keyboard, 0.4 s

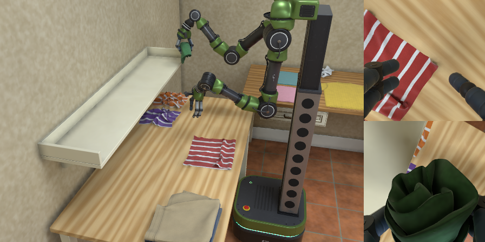R -1 764 2165, 0 100 -1, 97 0 24, 24, tips 0 -20 146, 12 20 147, -12 23 147. L 44 958 1711, -22 98 -1, -32 -6 95, 60, tips 0 39 145, 12 -38 146, -12 -38 146. Base. Camera 1182, -1 51 86, 100 2 0

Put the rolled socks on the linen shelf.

R> a25 f8 w26 e6 x2
